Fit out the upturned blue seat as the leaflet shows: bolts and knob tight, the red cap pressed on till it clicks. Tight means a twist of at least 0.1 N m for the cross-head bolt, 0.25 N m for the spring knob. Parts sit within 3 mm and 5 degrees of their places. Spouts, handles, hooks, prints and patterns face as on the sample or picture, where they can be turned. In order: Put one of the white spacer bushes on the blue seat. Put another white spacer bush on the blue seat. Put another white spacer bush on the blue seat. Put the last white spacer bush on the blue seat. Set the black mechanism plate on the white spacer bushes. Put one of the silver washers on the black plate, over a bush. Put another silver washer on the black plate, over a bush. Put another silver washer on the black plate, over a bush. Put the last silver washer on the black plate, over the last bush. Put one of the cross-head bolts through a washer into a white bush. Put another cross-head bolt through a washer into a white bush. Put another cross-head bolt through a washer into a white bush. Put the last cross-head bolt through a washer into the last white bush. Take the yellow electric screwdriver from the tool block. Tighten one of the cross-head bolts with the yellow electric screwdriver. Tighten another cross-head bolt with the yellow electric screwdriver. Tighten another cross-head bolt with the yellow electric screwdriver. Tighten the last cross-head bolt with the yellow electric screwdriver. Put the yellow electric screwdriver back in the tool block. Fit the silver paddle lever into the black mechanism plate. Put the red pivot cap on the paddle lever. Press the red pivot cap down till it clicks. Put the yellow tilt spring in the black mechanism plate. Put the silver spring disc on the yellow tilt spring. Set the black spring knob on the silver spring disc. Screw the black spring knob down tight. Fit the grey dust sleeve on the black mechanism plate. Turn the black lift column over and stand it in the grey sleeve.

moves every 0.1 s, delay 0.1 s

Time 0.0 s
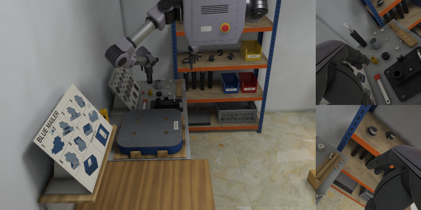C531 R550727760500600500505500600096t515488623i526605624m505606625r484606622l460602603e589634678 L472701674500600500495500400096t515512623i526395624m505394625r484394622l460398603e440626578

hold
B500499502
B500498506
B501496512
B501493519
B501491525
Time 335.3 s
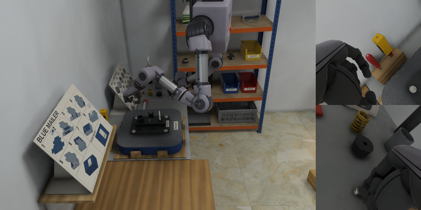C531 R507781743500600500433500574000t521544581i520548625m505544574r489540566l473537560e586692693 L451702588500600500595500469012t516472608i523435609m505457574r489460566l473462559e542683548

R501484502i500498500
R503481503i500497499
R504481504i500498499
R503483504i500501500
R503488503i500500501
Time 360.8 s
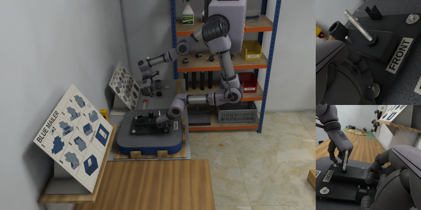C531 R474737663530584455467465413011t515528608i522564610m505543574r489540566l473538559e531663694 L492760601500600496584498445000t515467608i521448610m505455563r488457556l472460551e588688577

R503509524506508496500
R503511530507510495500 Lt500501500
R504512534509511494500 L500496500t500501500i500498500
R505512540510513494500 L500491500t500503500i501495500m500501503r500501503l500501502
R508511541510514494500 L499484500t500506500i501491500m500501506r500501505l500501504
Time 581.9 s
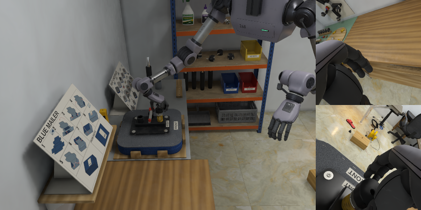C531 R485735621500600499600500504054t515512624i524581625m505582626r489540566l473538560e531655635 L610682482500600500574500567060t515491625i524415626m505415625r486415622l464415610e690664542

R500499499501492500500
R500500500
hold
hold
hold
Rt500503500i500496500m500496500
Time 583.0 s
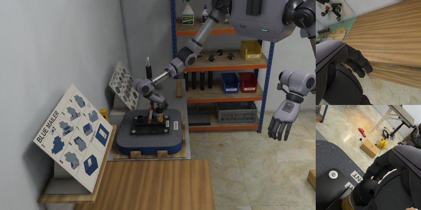C531 R485735621500600500598500518043t515517625i523575625m505576626r489540566l473538560e531655631 L610682482500600500574500567060t515491625i524415626m505415625r486415622l464415610e690664541

R501500500500523500500t501500500i500501500m500498499
R501500500500534500500t502512498i500496499m500492497r500500499l500500499
R501500500499543500500t502524495i499489498m500486496r500500497l500500497
R501500499499550501500t503532491i499485497m500483495
R501500499499553500500t502530491r500500497
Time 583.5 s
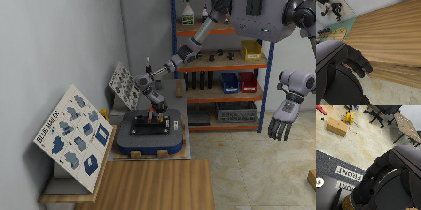C531 R486735621500600501595500470040t515519624i523573625m505575625r489540565l473538558e532656643 L610682482500600500574500567060t515491625i524415626m505415625r486415622l464415610e690663541

R501500498499554500500t503530490i499484496m500481494r500500497l500500498
R501500498499553500500l500500498
R500500498499554501500t503530491r500500497l500500498
R500500498499554501500t503531491l500500498
R499500498499554501500r500501497l500501498
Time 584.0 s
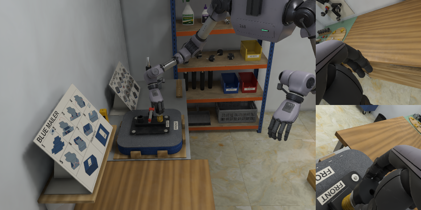C531 R487735620501600501519501402038t515520624i523572625m505574625r489540560l473538555e545658673 L610682482500600501574500567060t515491625i524415626m505415625r486415622l464415610e690663541

R499500498500553501500
R498500498500552501500r500501498l500501498
R498500498500551501500
R498500499500551501500r500501499l500501498
R497500499500552501500
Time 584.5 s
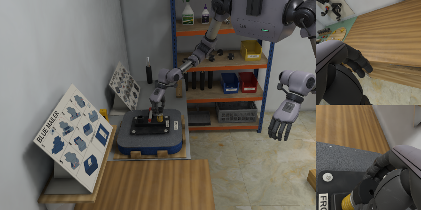C531 R486735619501600500437501422038t515520624i523572625m505574625r488542557l473539552e565663679 L610682482500600500574500567060t515491625i524415626m505415625r486415622l464415610e690664541

R497500499500553501500
R497500500501553501500
R497500500501553500500
R497500501501553500500
R497500501501555500500
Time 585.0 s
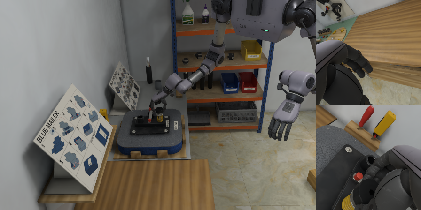C531 R485735619501600499401501517038t515519624i523571625m505574625r488542556l472540551e577670660 L610682482500600500574500567060t515491625i524415626m505415625r486415622l464415610e690664542

R497500502501554500500
R498500502501553500500
R498500502501555499500
R499500502501554499500
R499500502501554499500
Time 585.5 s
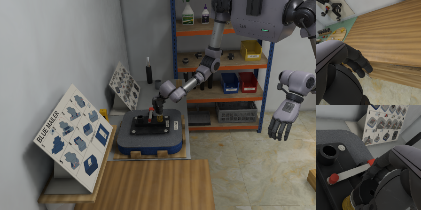C531 R484735619499600499451501587038t514519624i523571625m505574625r488542556l472540551e567671638 L610682482500600500574500567060t515491625i524415626m505415625r486415622l464415610e690664542

R500500503501554498500
R500499502500547498500
R501499502500538499500
R501499501500524499500
hold
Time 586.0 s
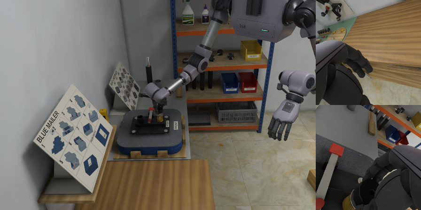C531 R484735620499600500540500592038t514519624i523571625m505574625r488542556l472540551e547663627 L610682482500600500574500567060t515491625i524415626m505415625r486415622l464415610e690664542

R500499500500502499500t503526493i499489498m500486496r500501499l500501500
Rt503525494i499490498m500487496
Rt503522495i499491498m500488497
R500500500500501499500t501509499i500496499m500495499
Rt500499500i500500499m500499500r500499501l500499500
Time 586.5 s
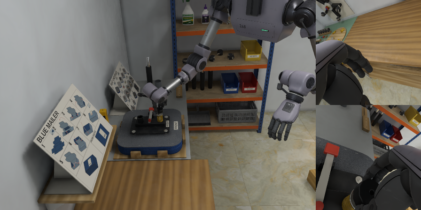C531 R484735620500600500544500590039t514519624i523572625m505574626r488543556l472541551e545662626 L610682482500600500574500567060t515491625i524415626m505415625r486415622l464415610e690664541

R500500500500500500500i500501500m500501500
R500500500500497500500
R500500499500488500500t500500499i500501500m500501499
R500500499500478500500t500498500i500502500m500502500
R500500499500465500500t500494500i501506500m500505499r500499502l500499502
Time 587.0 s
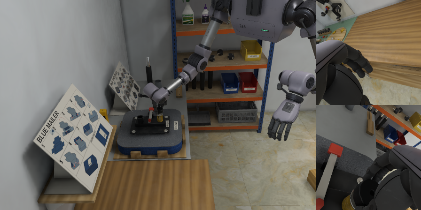C531 R484735620500600500538500593043t514517624i523574625m505576626r488542556l472540551e546663626 L610682482500600500574500567060t515491625i524415626m505415625r486415622l464415610e690664541

R500500498499453500500t501493500i501508500m500507500r500499505l500499504
R501501498500447500500t501496500i501505500m500505500r500498506l501498505
R501501498500446501500t501499500m500501500r500499506l500499505
R501500498500445501500t500501500r500499504l500499504
R502500499500445501500r500500503l500500503
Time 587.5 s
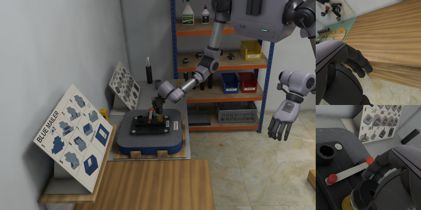C531 R484735619501600500448500585056t515511624i524581625m505583625r489540563l473538557e565670636 L610682482500600500574500567060t515491625i524415626m505415625r486415622l464415610e690664541

R501500499499445501500t500501500m500499500l500500502
R502500500499444500500
R502500500499445500500
R502500500499446500500
R502500500499446500500
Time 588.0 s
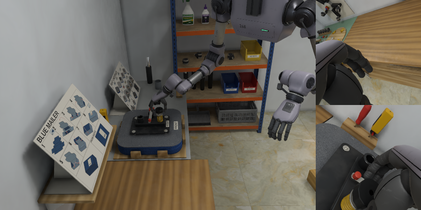C531 R485735619501600501401501511054t515512624i524581625m505581625r489540566l473538559e577671659 L610682482500600501574500567060t515491625i524415626m505415625r486415622l464415610e690663541

R501499501498447500500
R501499501498448500500
R501499501499447500500
R501499501499447499500
R500499501499449499500
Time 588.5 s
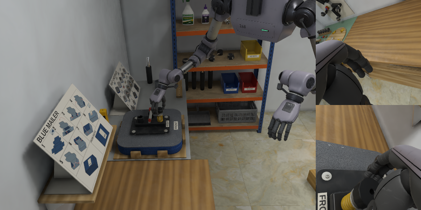C531 R486735619499600501443501418054t515512624i524581625m505581625r489540566l473538559e567663678 L610682482500600500574500567060t515491625i524415626m505415625r486415622l464415610e690663541

R500499502499447499500
R500499502499446498500
R499498501499445498500
R499498501499445499500
R499498501500445499500
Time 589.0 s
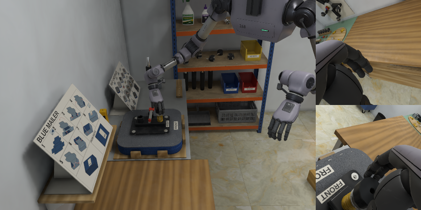C531 R486735620499600500538501407054t515512624i524581625m505581625r489540566l473538559e545658673 L610682482500600500574500567060t515491625i524415626m505415625r486415622l464415610e690664542

R499499501501446498500
R499499500501445498500
R499499499501446499500
R499499500501451499500
R499498500501459499500
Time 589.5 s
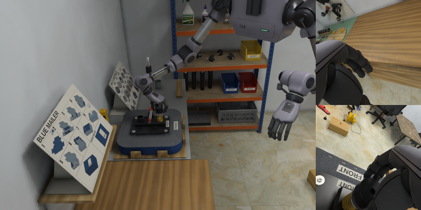C531 R485735621499600499598501482054t515512624i524581625m505581625r489540566l473538559e532656643 L610682482500600500574500567060t515491625i524415626m505415625r486415622l464415610e690664542

R499498499501470499500
R500499499501482500500
R500500500501492500500
R501500500501497500500
hold
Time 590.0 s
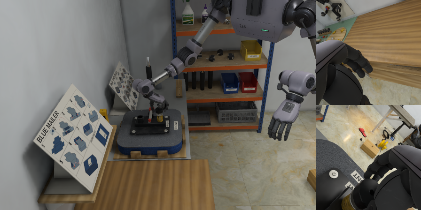C531 R485735621500600499598500520054t515512624i524581625m505581625r489540566l473538559e531655631 L610682482500600500574500567060t515491625i524415626m505415625r486415622l464415610e690664542

R500500500
hold
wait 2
Rt500502500i500498500m500498500
Rt500505500i500495500m500495500
R500500500500501500500t500505500m500495500
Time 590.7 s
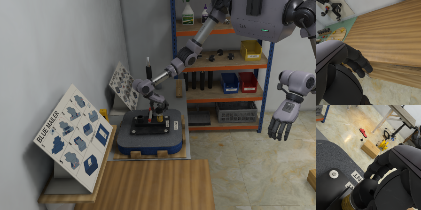C531 R485735621500600500598500521052t515513624i523580625m505580625r489540566l473538559e531655631 L610682482500600500574500567060t515491625i524415626m505415625r486415622l464415610e690664541

R500500500500502500500t500505500i500495500m500495500
R500500500500507500500t500504500i500496500m500495500
R500500500500513500500t500504500i500496500m500499500
R501500500500523500500t500499500i500496500
R501500500500533500500t501505499i500499500m500496499
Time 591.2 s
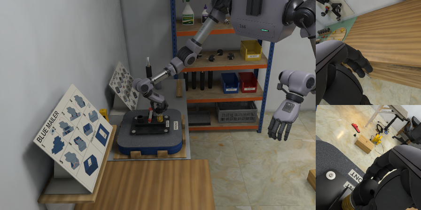C531 R485735621500600500600500506042t514518624i523574625m505576626r489540566l473538559e530655633 L610682482500600500574500567060t515491625i524415626m505415625r486415622l464415610e690664541

R501500500500543500500t502517497i499493499m500490497r500500498l500500498
R501500499499550500500t503529492i499488497m500485495r500500497
R501500499499552500500t503530491i499485496m500483494l500500497
R501500498499554500500t502530491i499484496m500482494r500500497
R501500497499554501500r500500497l500500498
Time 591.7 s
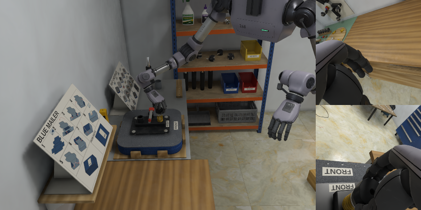C531 R486735621500600501570501429038t515521624i523573625m505575625r489540563l473538557e535658655 L610682482500600501574500567060t515491625i524415626m505415625r486415622l464415610e690663541

R500500497499553501500m500482495l500500498
R499500497499553501500r500500497l500500498
R499500498499553501500
R498500498499552501500i499486497r500501497l500501498
R498500498499552501500
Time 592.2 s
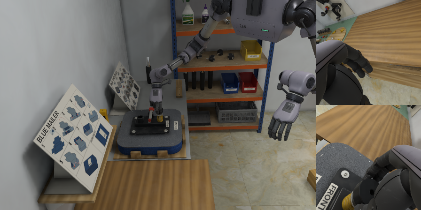C531 R487735620501600501480501402038t515520624i523572625m505575625r489540558l473538554e552658679 L610682482500600501574500567060t515491625i524415626m505415625r486415622l464415610e690663541

R498500498500551501500
R497500498500550501500r500501499l500501498
R497500499501552501500
R497500499501553501500
R497500500501554501500
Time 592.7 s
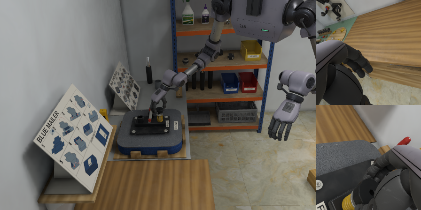C531 R486735619501600500408501460038t515520624i523572625m505574625r488542556l472539551e573666673 L610682482500600500574500567060t515491625i524415626m505415625r486415622l464415610e690664542

R496500501501553501500
R497500501501554500500
R497500502501553500500t503528492i499488497m500485495r500501499l500501500
R497500502501553500500t504531491i499487497m500483495
R498500503501554500500t504529492i499488497m500485495
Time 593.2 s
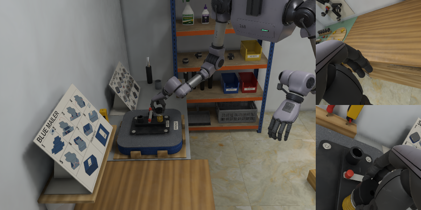C531 R485735618500600499411501546038t513519624i523571625m505574625r488542556l472540551e575672650 L610682482500600500574500567060t515491625i524415626m505415625r486415622l464415610e690664542

R499500503501553500500t506532491i499487497m500483495
R500500503501553499500
R501500503501542499500t509532491m500482494
R501500500500494500500t511532491
hold
